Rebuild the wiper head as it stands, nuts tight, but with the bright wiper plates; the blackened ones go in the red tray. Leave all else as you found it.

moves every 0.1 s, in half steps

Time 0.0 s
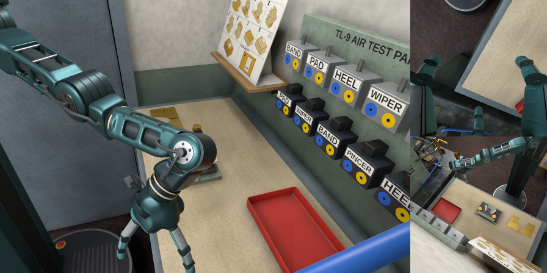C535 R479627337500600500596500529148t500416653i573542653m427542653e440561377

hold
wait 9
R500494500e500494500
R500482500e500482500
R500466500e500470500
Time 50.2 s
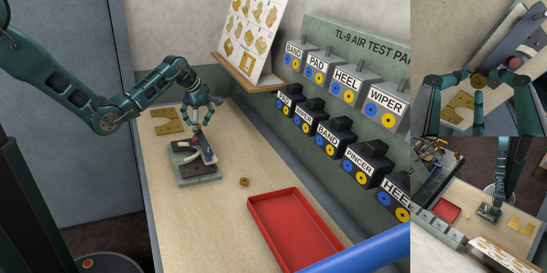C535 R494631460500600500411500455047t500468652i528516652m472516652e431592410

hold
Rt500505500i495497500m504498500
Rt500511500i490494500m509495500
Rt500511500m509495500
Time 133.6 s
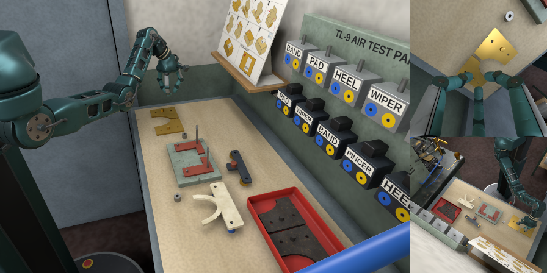C535 R461624519500600499412500452026t500479652i519511652m481511652e428602457

R437524574501490502500
R446546566501492502500
R463564546
R480570526502498499500
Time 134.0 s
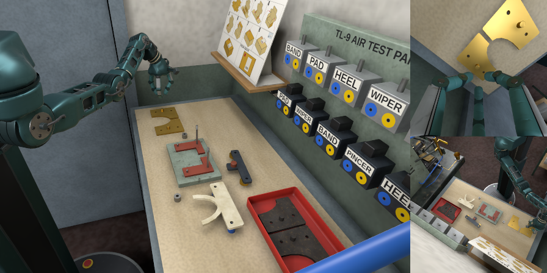C535 R451635531500600499414499448026t500479652i519511652m481511652e420595461

R492562509
R500542503
R502520499
hold
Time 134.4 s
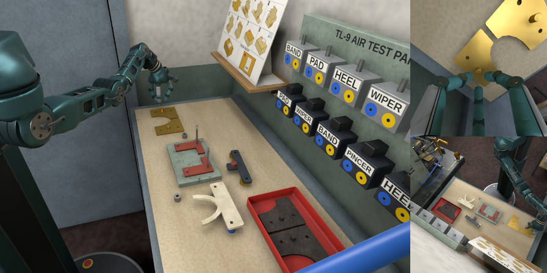C535 R450643532500600500415500448026t500479652i519511652m481511652e419599460

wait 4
R500500500
hold
hold
R502514499
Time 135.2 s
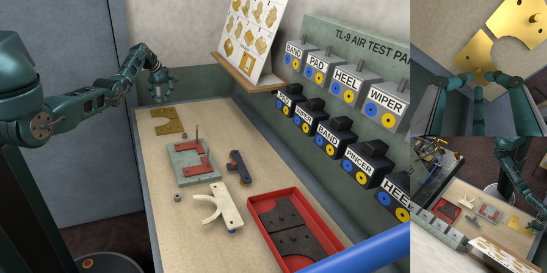C535 R450643532500600500415500448026t500479652i519511652m481511652e419599460

R502530499
R502540499
R500540500
R500534500
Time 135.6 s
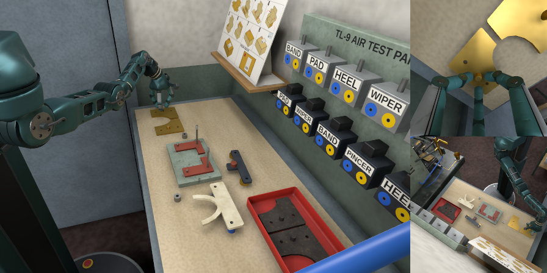C535 R450651532500600500415500448026t500479652i519511652m481511652e419602459

R500526500
hold
R500504500
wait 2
Rt500502500i498499500m502499500
